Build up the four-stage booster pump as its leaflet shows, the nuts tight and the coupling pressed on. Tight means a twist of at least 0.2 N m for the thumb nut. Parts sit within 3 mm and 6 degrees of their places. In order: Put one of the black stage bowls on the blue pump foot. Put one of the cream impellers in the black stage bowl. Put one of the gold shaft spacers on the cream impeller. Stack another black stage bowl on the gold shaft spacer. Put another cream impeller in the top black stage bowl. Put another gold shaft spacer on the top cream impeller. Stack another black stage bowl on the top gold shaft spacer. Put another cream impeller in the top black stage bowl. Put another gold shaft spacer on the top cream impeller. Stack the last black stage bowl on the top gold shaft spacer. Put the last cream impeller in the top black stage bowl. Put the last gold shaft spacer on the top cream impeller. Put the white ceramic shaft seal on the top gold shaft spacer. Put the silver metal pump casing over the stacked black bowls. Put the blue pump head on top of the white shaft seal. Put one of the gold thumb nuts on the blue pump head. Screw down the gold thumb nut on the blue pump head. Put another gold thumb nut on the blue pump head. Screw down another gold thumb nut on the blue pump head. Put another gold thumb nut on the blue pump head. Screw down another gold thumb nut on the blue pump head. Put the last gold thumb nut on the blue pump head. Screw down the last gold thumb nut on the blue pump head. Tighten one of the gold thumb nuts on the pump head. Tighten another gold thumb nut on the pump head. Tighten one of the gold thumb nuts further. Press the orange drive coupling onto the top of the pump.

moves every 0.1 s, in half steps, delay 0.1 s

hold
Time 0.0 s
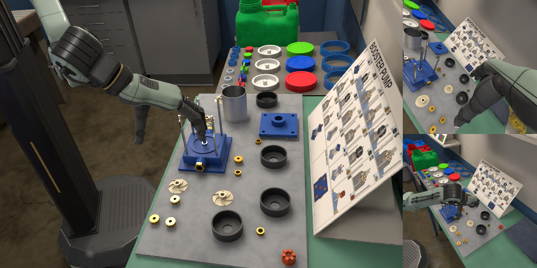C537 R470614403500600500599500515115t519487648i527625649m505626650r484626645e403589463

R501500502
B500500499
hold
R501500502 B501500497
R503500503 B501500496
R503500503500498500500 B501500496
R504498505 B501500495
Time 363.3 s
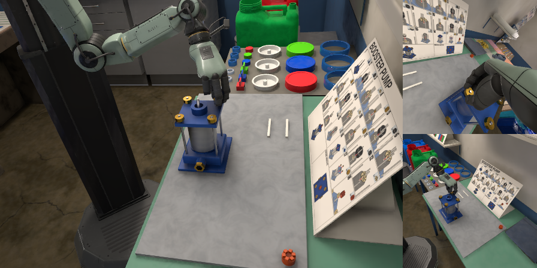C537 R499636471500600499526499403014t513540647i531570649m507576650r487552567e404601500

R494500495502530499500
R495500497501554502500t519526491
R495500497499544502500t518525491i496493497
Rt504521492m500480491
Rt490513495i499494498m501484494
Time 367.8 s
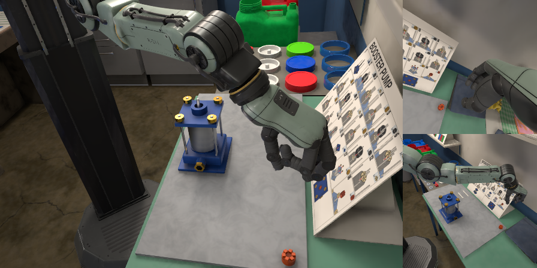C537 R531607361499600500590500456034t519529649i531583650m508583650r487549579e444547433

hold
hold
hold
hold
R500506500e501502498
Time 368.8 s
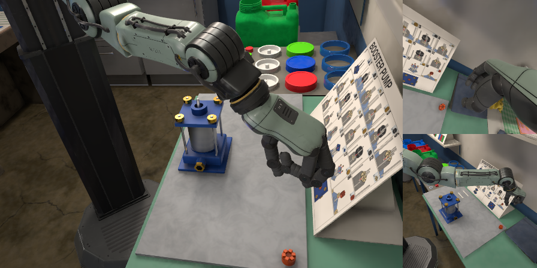C537 R531613361500600500590500456034t519529649i531583650m508583650r487549579e443552433

R500538500e501534498
R500534500e499534498
R500534500e500534500
R500532500e500536500
R500536500e500536500
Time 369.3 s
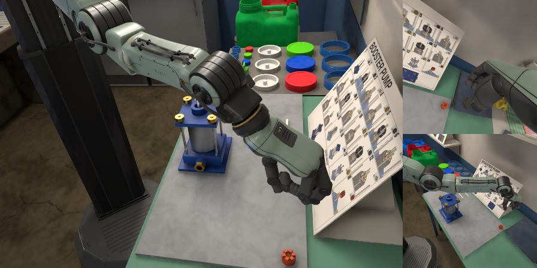C537 R531623361500600500590500456034t519529649i531583650m508583650r487549579e444561433

R500536500e499536498
R500536500e499536498
R500534500e499536498
R500534500e500536500
R500536500e500538500
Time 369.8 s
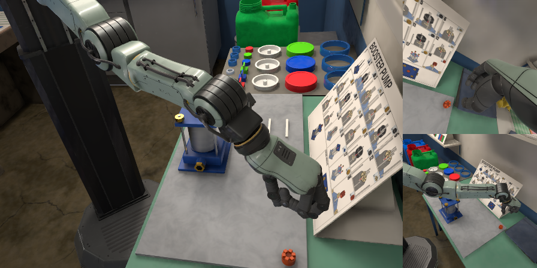C537 R531634361500600500590500456034t519529649i531583650m508583650r487549579e444571433

R500536500e500538500
R500536500e500538500
R500538500e500538500
R500538500e500538500
R500536500e500538500
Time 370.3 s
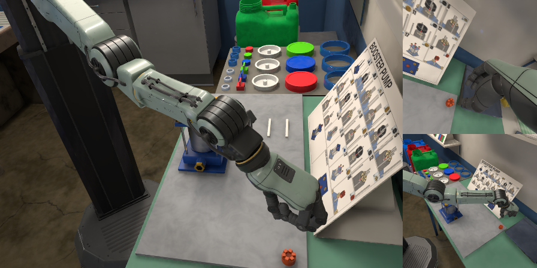C537 R531644361500600500590500456034t519529649i531583650m508583650r487549579e444582433

R500538500e500538500
R500538500e500538500
R500536500e500540500
R500538500e500540500
R498540501e500540500
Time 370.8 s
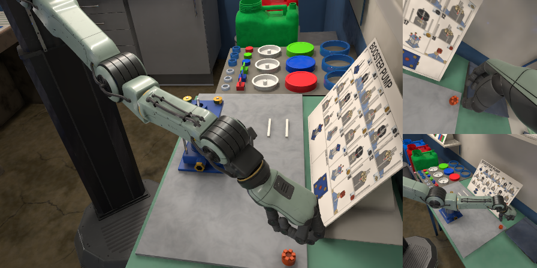C537 R532655361500600500590500456034t519529649i531583650m508583650r487549579e444593433

R500536500e500538500
R500536500e500538500
R500532500e500538500
R500524500e500538500
R500514500e500524500
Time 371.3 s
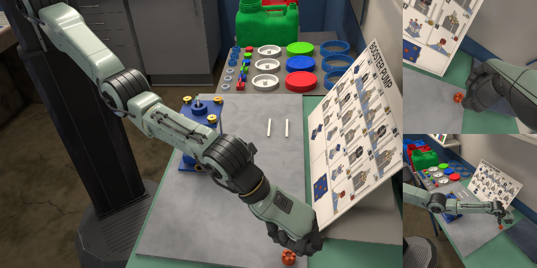C537 R531664361500600500590500456034t519529649i531583650m508583650r487549579e444603433

hold
hold
hold
hold
R499518502t500497500i500503500m500503500
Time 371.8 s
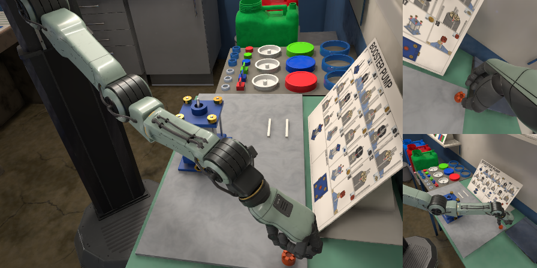C537 R531667361500600500590500456034t519529649i531583650m508583650r487549579e444606433

R497534503t500496500i500504500m500504500
R497542503
R498540501
R498532501
R500520500
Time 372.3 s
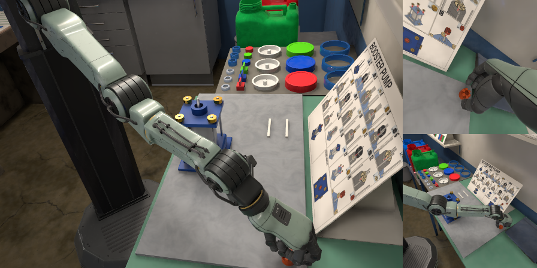C537 R531675362500600500590500456042t519526649i531587650m508587650r487549579e444606433

R500514500
R500510500
R500506500
R500502500
hold
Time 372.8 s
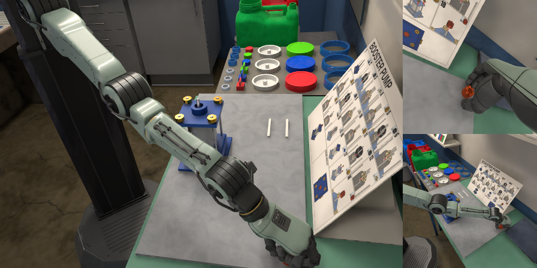C537 R531679362500600500590500456042t519526649i531587650m508587650r487549579e444604432

hold
Rt501504500i500497500m500497500
Rt501508500i500494500m500493500
Rt500511500i500491500m500491500
Rt500510500i500489500m500490500
Rt500503499i500498499m500498499
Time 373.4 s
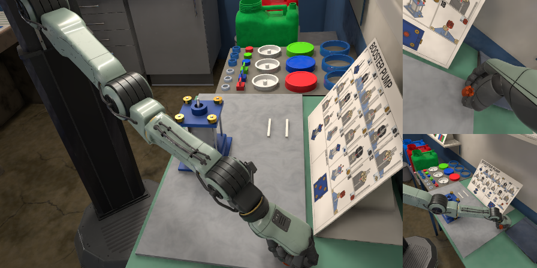C537 R531679362500600500590500456026t519534649i531580650m508580650r487549579e444604432

Rt502517495i499494498m500493497r500500498
Rt504532487i498488495m499487493r500500496
Rt504537484i497483494m499483492
Rt504535485i497482494r500500497
Ri497480494m500481493r500500497
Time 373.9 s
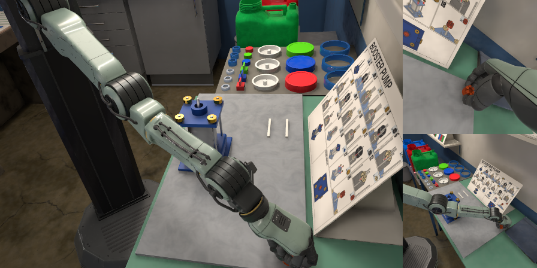C537 R531679362500600500590500456022t520538648i531579649m507579649r487549576e444604432

Rr500500497
Rm499481492r500500497
Rr500501497
R500498500
R500494500r500501497
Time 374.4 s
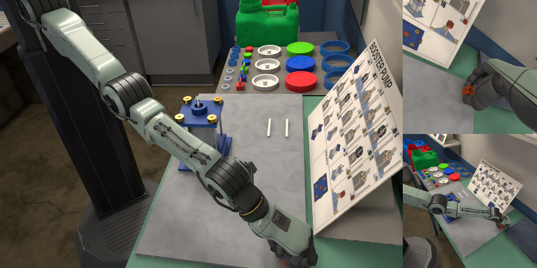C537 R531679362500600500590500456022t520538648i531579650m507578649r487549571e444604432

R500488500
R500484500
R498488501t503534486r499502499
R498494501
R500498500
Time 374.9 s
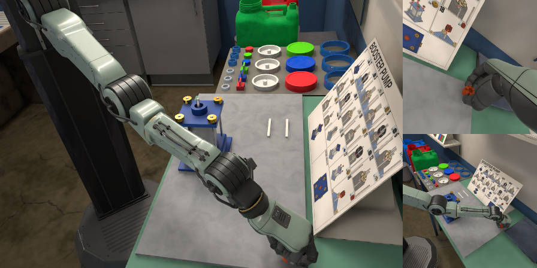C537 R531676362500600500590500456022t520538648i531579650m507578649r486551568e444606433

hold
hold
R500496500
R500488500e499486498
R500476500e499472498
R500462500e500462500
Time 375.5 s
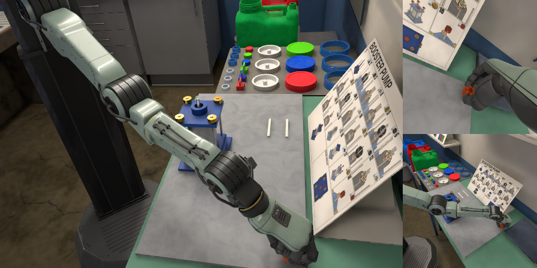C537 R531675362500600500590500456022t520538648i531578650m507578649r486552568e444605433

R498452501e498460501
R500444500e498460501
R500452500e500460500
R499460502e500460500
R500458500e500458500
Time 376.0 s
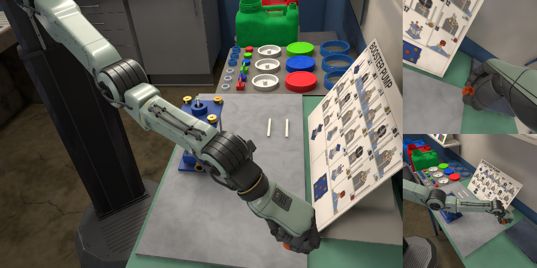C537 R531662362500600499590500456022t520538648i531578650m507578649r486552568e443595433

R500458500e499458498
R498460501e500458500
R498458501e500456500
R500458500t502534486e501454498
R500458500e502454499
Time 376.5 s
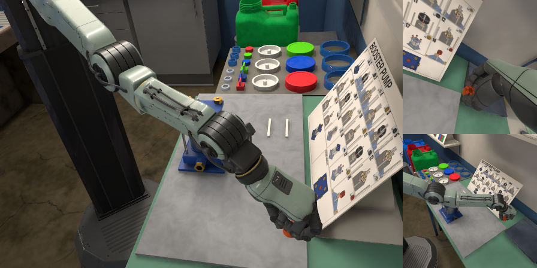C537 R531651362500600500590500456022t520538648i531578650m507578649r486552568e443583433

R500456500e500456500
R500458500e500456500
R500470500e501452498
R500484500e501468498
R500494500
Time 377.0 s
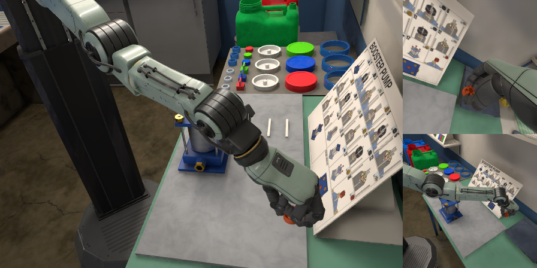C537 R531639362500600500590500456022t519537648i530578650m507579649r486552568e444570433

hold
hold
hold
R501482502
R499468504
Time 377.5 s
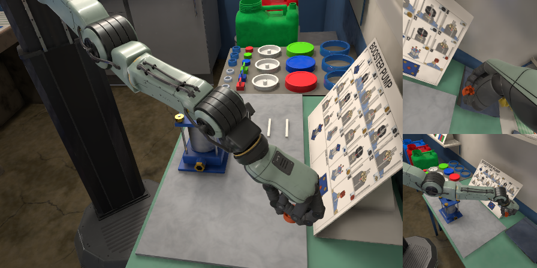C537 R531639362500600500590500456022t519537648i530578650m507579649r486552568e444569433

R492472515
R486480529
R484482536
R481484539
R477490549502498501500
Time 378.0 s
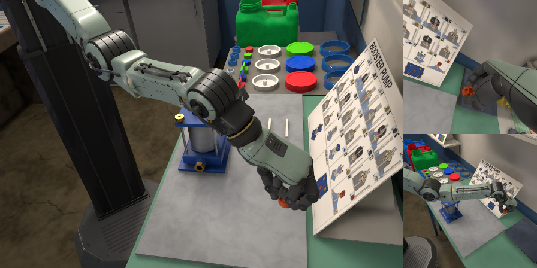C537 R529632366500600499590499456021t519538648i530578650m507579649r486552568e440581439

R472494559
R469496564
R466494573
R463494583502498501500
R458494588
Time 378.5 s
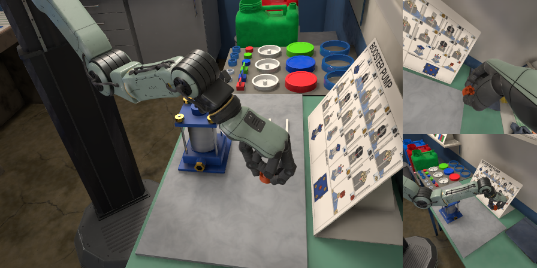C537 R521629384500600499590499457021t519538648i531578650m507579649r486552568e432597450

R455492593501498502500
R454492596501496502500i497480492
R454494596
R457494597
R457492597
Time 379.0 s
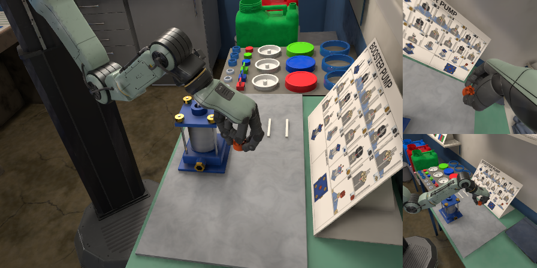C537 R508627409501600498591499459021t518537648i530578649m507578649r486552568e421612467

R457492597503498503500
R454492596503496503500
R454492596
R456494595502498501500
R459494590
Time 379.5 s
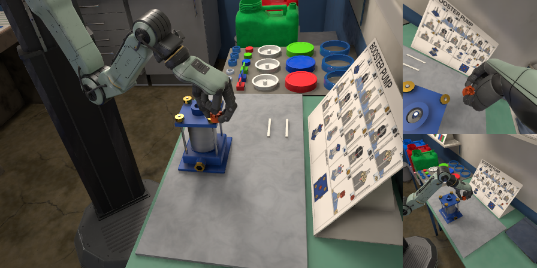C537 R495624436500600499592499460021t518537648i530577649m507578649r486552568e409620482

R463494583502498501500
R469496568
R476496551502498501500
R483498539
R488498529502498501500t505534486i498481493m501480491
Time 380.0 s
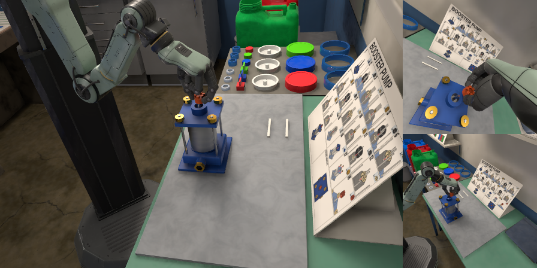C537 R486623457501600499592499461021t518537648i530577649m507578649r486552568e399624492

R493498517
R497500505501498502500
hold
R502500499
hold
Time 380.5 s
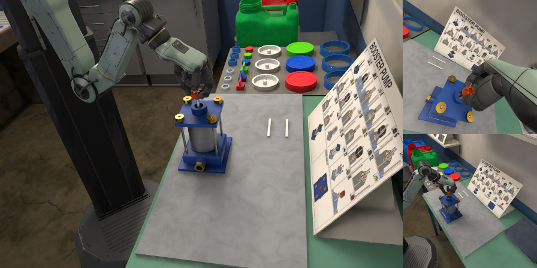C537 R484623461500600500593500462022t518537648i532577649m509579649r486552568e397625493

Rt506535486m498481491
hold
hold
R500504500
R500510500
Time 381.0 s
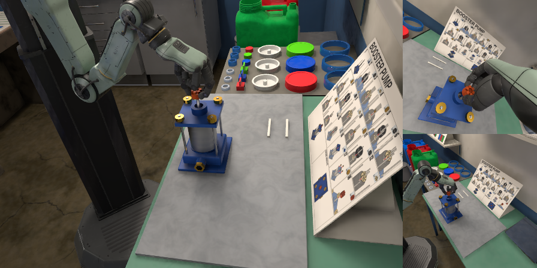C537 R484622461500600500593500462021t519537648i532577649m507578649r486552568e398625493

R498512501
R498512501
R500512500
R500512500
R498512501
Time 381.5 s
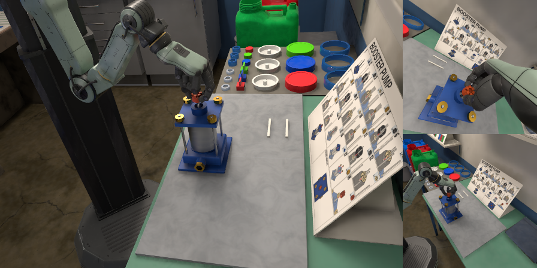C537 R484626461500600500593500462021t519537648i532577649m507578649r486552568e395625494

R498510501
hold
R500506500500500500500
R500500500
R498494501t507535486i496481493
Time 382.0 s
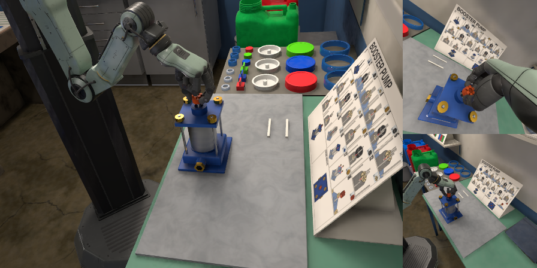C537 R484627461501600500593499462021t519537648i532577649m507578649r486552568e394625495

hold
hold
R498494501
hold
hold
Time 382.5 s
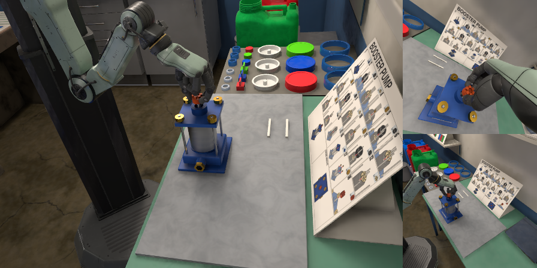C537 R484626461500600500593500462021t519537648i531577649m507578649r486552568e394625495

R500496500
R500498500
hold
hold
Rt503519494i498490497m500491496
Rt500501500i500500501m500499500
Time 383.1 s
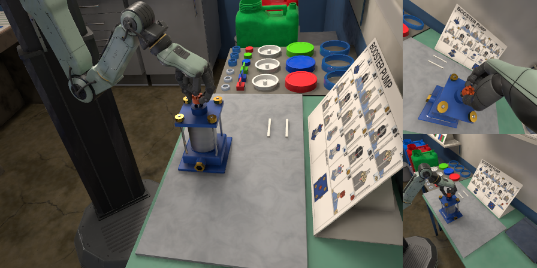C537 R484627461500600500593500462021t520537648i531577649m507578649r486552568e394625495

Rt500499500i500501500m500501500
R498500501
Rt500500499i500500499m500500499
Ri500501500m500501500
Rt500495500i500505500m500504500r500500501
Rt501489500i500510500m501510500r500498505
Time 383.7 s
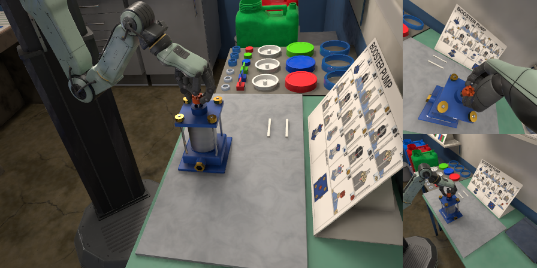C537 R484626461500600500593500462027t519534648i531580649m507580649r486552568e394625495

Ri500510500m501510500r501497508
Rt500494501i500505501m501505501r501497508
Ri500500501m500500501r500499506
Rr500500504
R500492500i500499500m500499500
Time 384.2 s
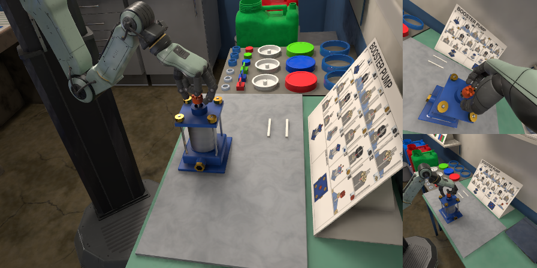C537 R484626461500600500593500462047t519523649i531589650m508589650r486548578e394625495

R500476500
R503466489
R507464469
R512474444
R513488421
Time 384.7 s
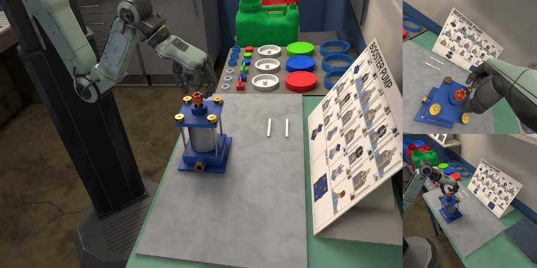C537 R485619456501600500593499462046t519523649i531589650m508589650r487549579e400624491

R514496410
R516498409
R514498416
R513498427
R512500438
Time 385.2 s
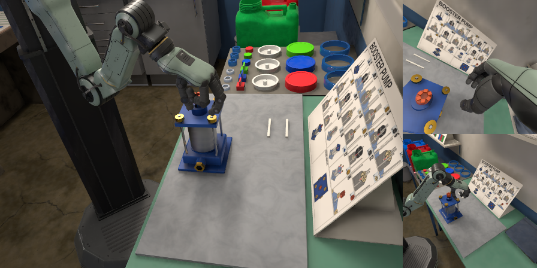C537 R489618432500600501593500462046t519523649i531589650m508589650r487549579e409620479

R508500450
R505498463
R505498475
R504500486
hold
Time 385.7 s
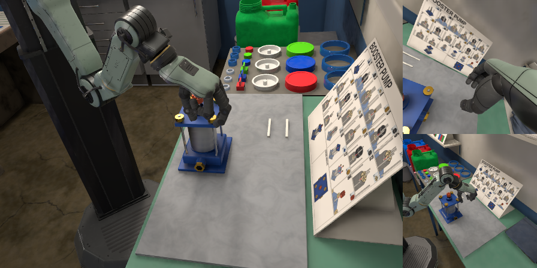C537 R491618421500600500593500462046t519523649i531589650m508589650r487549579e413617472

hold
hold
hold
hold
hold
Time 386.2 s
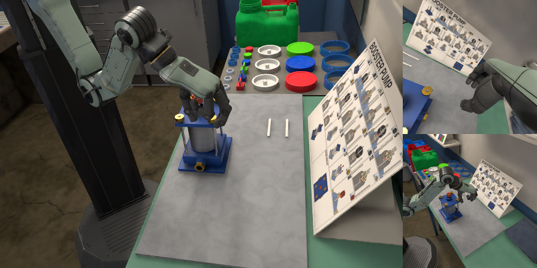C537 R491618421500600500593500462046t519523649i531589650m508589650r487549579e413617472

hold
hold
hold
hold
hold
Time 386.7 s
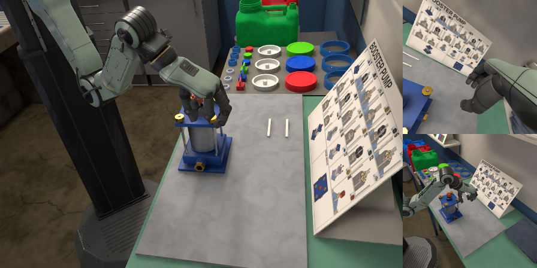C537 R491618421500600500593500462046t519523649i531589650m508589650r487549579e413617472

done
